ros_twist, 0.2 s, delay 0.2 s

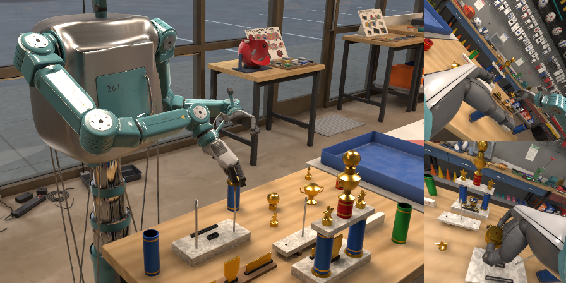R 523 59 191, 17 33 -93, 89 -45 1, 28, tips 16 18 107, 16 77 107, 6 45 63. L 323 328 247, 25 -97 4, -96 -24 14, 96, tips 15 12 123, 21 -106 124, 4 -106 125. Base. Camera 1222 -909 781, -59 72 -36, 77 64 1

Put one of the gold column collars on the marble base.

right_twist: {linear: {x: 0.000, y: -0.002, z: -0.024}, angular: {x: 0.02, y: 0.00, z: 0.00}}
right_gripper: {position: 0.013}
right_thumb: {thumb_x: 0.000, thumb_y: 0.000, thumb_z: 0.000}
right_index: {index_x: 0.000, index_y: 0.000, index_z: 0.000}
right_middle: {middle_x: 0.000, middle_y: 0.000, middle_z: 0.000}
left_twist: {linear: {x: 0.000, y: 0.000, z: 0.000}, angular: {x: 0.00, y: 0.00, z: 0.00}}
left_gripper: {position: 0.096}
left_thumb: {thumb_x: 0.000, thumb_y: 0.000, thumb_z: 0.000}
left_index: {index_x: 0.000, index_y: 0.000, index_z: 0.000}
left_middle: {middle_x: 0.000, middle_y: 0.000, middle_z: 0.000}
cmd_vel: {linear: {x: 0.000, y: 0.000}, angular: {z: 0.00}}
